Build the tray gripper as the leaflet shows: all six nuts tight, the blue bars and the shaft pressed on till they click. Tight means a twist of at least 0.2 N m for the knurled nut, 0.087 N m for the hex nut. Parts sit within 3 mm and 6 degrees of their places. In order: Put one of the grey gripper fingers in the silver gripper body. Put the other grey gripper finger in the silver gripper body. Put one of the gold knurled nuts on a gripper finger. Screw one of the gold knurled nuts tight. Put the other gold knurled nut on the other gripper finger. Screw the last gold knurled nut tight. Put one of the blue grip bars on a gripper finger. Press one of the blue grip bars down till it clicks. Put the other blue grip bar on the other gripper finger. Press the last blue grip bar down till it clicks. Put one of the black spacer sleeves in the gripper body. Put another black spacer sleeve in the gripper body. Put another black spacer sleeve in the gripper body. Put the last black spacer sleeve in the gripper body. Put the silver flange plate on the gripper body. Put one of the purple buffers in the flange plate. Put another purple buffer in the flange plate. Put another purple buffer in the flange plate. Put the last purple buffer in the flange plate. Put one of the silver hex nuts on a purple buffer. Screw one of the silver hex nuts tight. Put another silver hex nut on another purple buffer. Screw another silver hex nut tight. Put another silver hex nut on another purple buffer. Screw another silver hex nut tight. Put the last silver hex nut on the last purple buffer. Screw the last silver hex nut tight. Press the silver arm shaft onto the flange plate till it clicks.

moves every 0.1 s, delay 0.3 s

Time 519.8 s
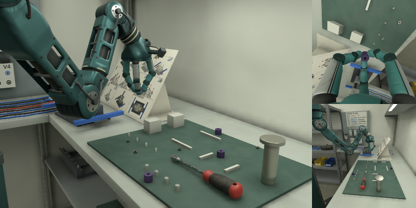C515 R485547486506599510411510456014t500486652i516509652m487507652e451545436

R468494532500501503500m512495494
R470496534498501503500m512495494
R471497535497501502500m512495494
R472497535496501502500m512495494
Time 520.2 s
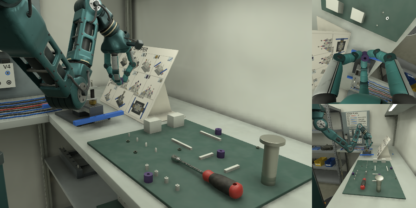C515 R469542498506599514410511458014t500486652i515509652m487507652e442541443

R472497535495501502500m512495494
R472497535496501502500m512495494
R472498535496501502500m512495494
R474498533497501501500m512495494
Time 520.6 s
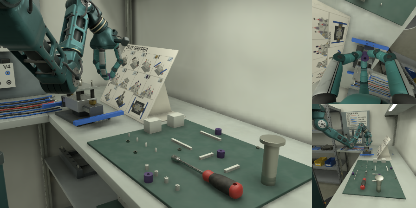C515 R457541512503600508409506459014t500486652i515509652m487507652e435533453

R476497531497501501500m512495494
R478498526498501501500m512495494
R482498522m513495494
R488499515m513495493
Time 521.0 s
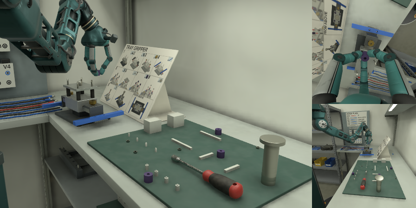C515 R446540526501600502408502460014t500486652i515509652m487507652e429520462

R495499507500500500500m513496493
R499500501m513496493
Rt501508496m513496494
R501500499501500500500m513496494
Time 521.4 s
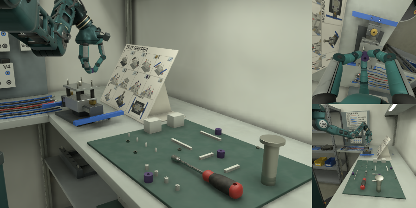C515 R439539534500600500408500461014t500486652i515509652m487507652e425509467

R500500500m513496494
R500500500t501508496m513496494
R501504501t501508496m513496494
R502511502t501508496m513496494
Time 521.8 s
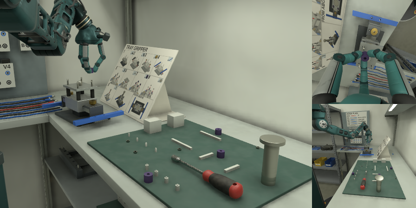C515 R440539534500600500408500461014t500486652i515509652m487507652e425509467

R502515502t501508496m513496494
R501515501t501508496m513496494
R501512500t501508496m513496494
R500509500t501508496m513496494
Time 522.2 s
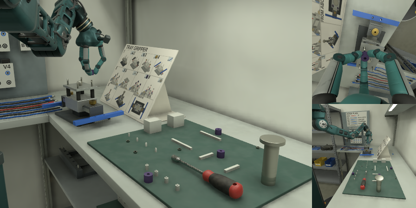C515 R440542535500600500408500461014t500486652i515509652m487507652e425510467

R500506500t501508496m513496494
R500503500t501508496m513496493
Rt501508496m513496493
Rt501508496m513496493
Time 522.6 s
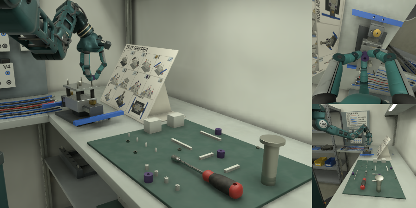C515 R440547535500600501408500461014t500486652i515509652m487507652e425512466

Rt501508496m513497494
R500503500t501508496m513497494
R500510500t501508496m513497494
R500514500t501508496m513497494
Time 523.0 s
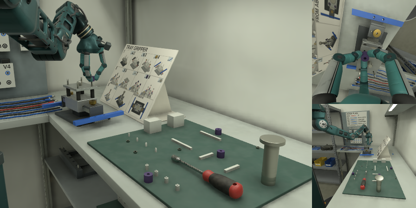C515 R440547535500600500408500461014t500486652i515509652m487507651e425512466

R500513500t501508496m512497494
R500508501t501508496m513497494
Rt501508496m513497494
Rt501508496m513497494
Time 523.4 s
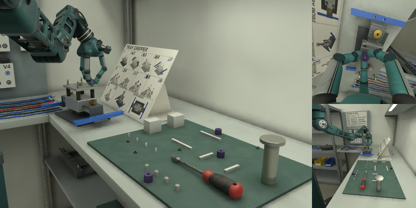C515 R440551535500600500408500461014t500486652i515509652m487507651e425514465

R501500500t501508496m513497494
Rt501508496m513497494
Rt501508496m513497494
Rt501508496m513497494
Rt501508496m513497494
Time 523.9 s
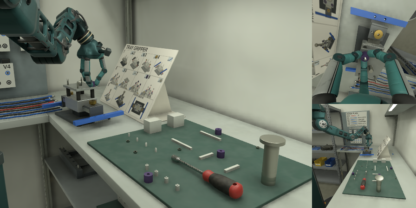C515 R440552535500600500408500461014t500486652i515509652m487507651e425514465

Rt501508496m513497494
Rt501508496m513497494
Rt501508496m513497494
Rt501508496m513497494
Rt501508496m513497494
Rt501506497i489494494m510498496
Rt500502499i496498498m503499499
Rt500499500i501500500m499500500
Rt500499500m499501500
R501501500t500498500i501501500m498501500
Rt500498500i502501500m498501500
Rt500493500i505503500m495503500
Rt500492500i508504500m492504500
Ri508505501m491505501
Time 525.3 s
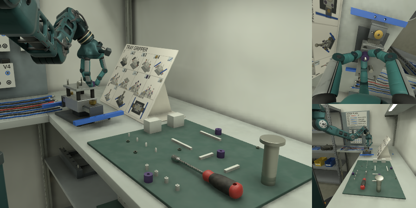C515 R440552535500600501408500461018t500484652i517510652m485508652e425514465

Rt500496501i508504501m492504501
Rm494503501
R499501500i504503501
Ri499500501
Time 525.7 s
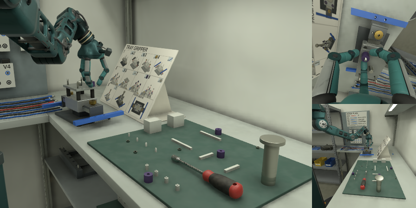C515 R441552535500600501408500461032t500477652i522513651m480512652e425514465

Ri496497500
Ri495497500m498501501
R499499501
R499491501i497498500m499501502
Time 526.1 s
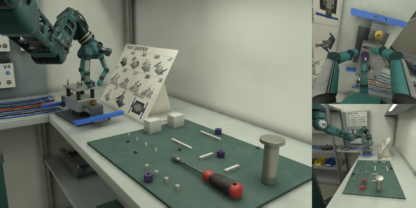C515 R440552535500600501408500461039t500475653i527516653m476514652e425514465

R500480500i496498499
R504470496m502499500
R509467491i499499500m503498499
R515477482501501500500
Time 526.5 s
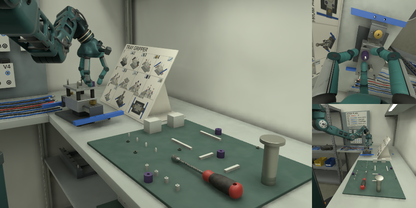C515 R440550535500600500408500461038t500475653i523513653m475515653e425514465

R521491475502501500500
R526501469503501500500
R528503466504501499500
R530503464504501498500
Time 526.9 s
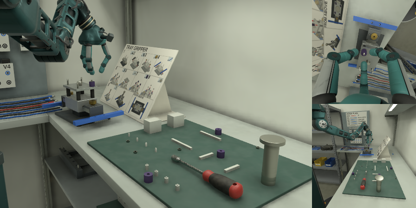C515 R444539530500600502408501461035t500475653i522513653m477513653e427513465

R531503462505501498500
R533503460506502498500
R535503458506502497500
R536503458503501497500
